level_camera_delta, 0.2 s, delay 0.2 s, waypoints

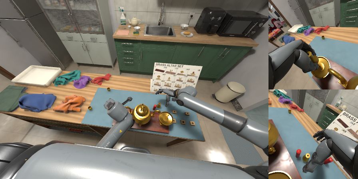R 223 623 375, -24 96 -11, -39 0 92, 96, tips 17 -17 119, 30 111 121, 6 111 122, -18 111 119. L -127 568 277, 12 98 16, 79 1 -61, 30, tips 17 -23 124, 25 -68 125, 6 -69 125, -14 -43 56. Base. Camera 772, 0 80 60, 100 0 0

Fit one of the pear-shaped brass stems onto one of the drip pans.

R500500500t500500500i500500500m500500500r500500500 L500521499500500499485t502484496i499507498m500509497r500501500
